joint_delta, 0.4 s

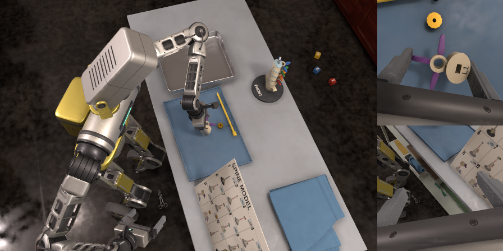R joints -23 54 46 127 -62 93 -75, 283 -287 262, 18 78 -60, 95 3 32, 110. L joints 80 55 -111 132 -137 76 101, 365 208 69, 36 9 -93, 24 -97 -1, 82. Torso joints 421. Base. Camera 472 -455 1477, -12 41 -91, 95 30 1

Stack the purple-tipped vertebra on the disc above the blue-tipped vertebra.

L533513484443547347190490 B500500500
